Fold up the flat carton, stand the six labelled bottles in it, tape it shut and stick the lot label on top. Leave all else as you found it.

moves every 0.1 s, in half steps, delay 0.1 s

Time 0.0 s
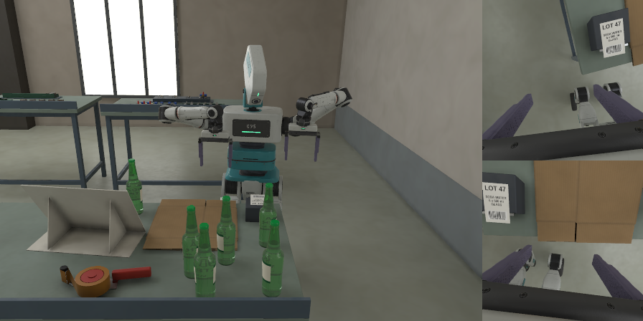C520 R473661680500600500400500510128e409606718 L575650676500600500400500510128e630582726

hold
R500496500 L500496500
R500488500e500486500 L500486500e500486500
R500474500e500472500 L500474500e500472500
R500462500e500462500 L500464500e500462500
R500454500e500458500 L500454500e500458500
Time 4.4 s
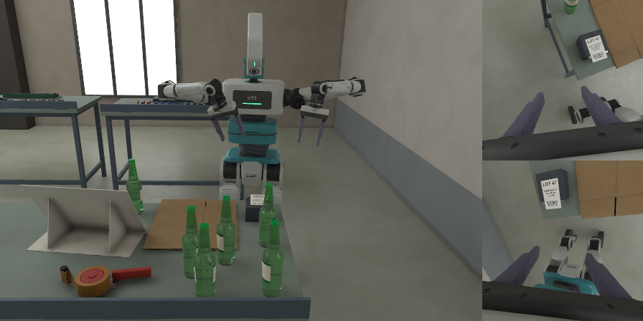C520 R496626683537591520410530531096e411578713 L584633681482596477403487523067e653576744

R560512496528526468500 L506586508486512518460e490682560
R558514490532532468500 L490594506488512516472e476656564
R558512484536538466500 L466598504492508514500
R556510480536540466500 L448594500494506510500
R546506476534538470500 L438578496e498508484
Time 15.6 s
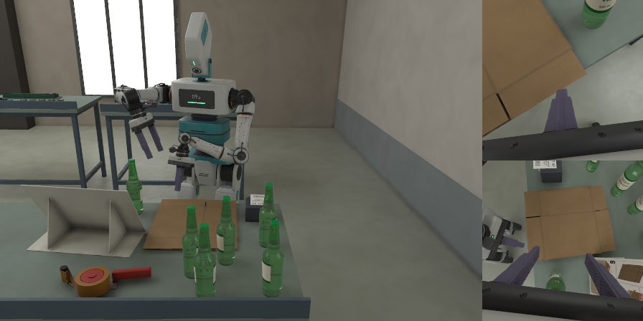C520 R416634644535593494482500402096e361583713 L428697687489594468405500532000e507660723

B484499553
B486499546
R498500498 B489499538
B491500529
R498500500 L498500498 B494500519
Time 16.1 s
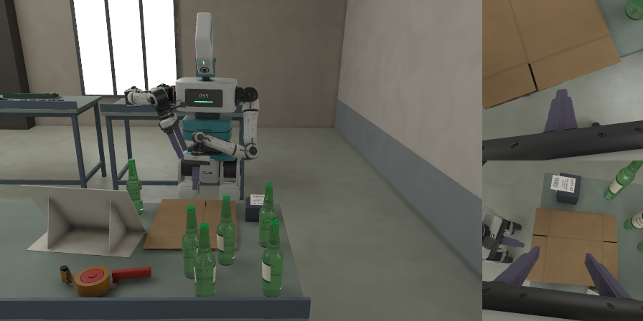C520 R441634647536593500499500400096e373583707 L446697691495594466401500516000e516660738

B497500510
R496500500 L498500500
hold
hold
hold
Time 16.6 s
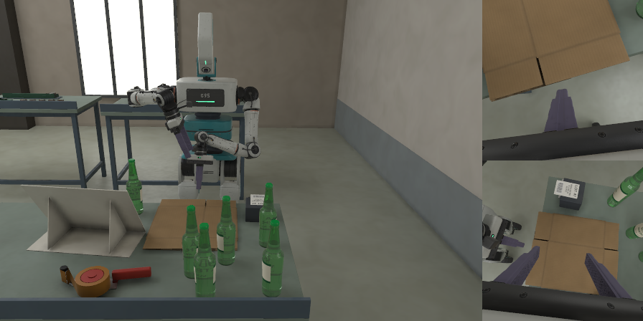C520 R446634648536593501503500400096e376583705 L449697693496594466401500512000e517660741

R502522500 L504510498
R502550498 L508520495
R502582496 L513532491
R504604496 L515538489
R506616496e504554500 L515534491500502500500
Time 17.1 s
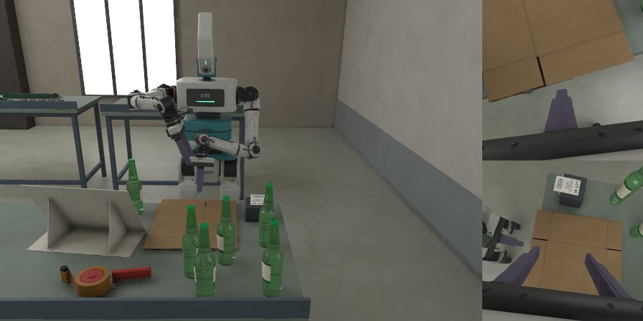C520 R447644648536593501503500400096e375588705 L451702692496594466401500512000e519661742

R508616497e510550501 L511524493e516500505
R506614496498502500500e514554499 L506512496
R506616496e516556503
R504614494
R506614496
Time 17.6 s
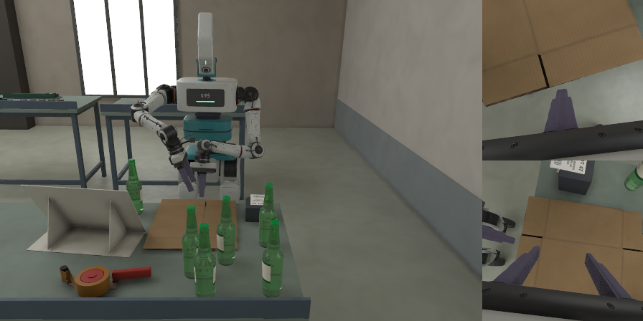C520 R448676647536593501502500400096e379603705 L453707690496594466401500513000e522661744

R506614496500502500500
R504608496
R502582496
R502552498
R500530498
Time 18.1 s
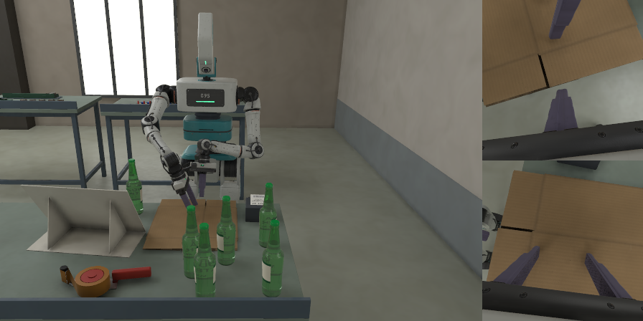C520 R450707646536593501501500400096e391620708 L453707690496594466401500513000e522661743

R500530502
hold
hold
hold
hold
L500502494
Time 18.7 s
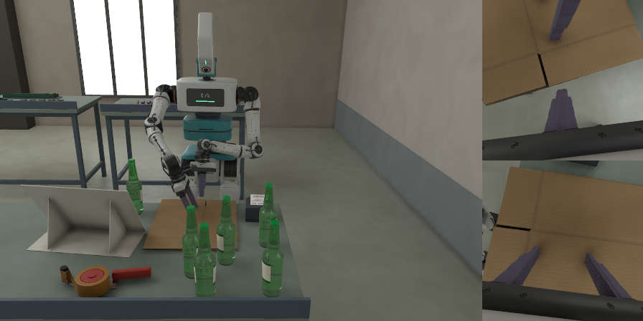C520 R450707646536593501501500400096e393620708 L453707690496594466401500513000e522661744

R500530502
L500502494
hold
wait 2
R500532502 L500508494
L501514492
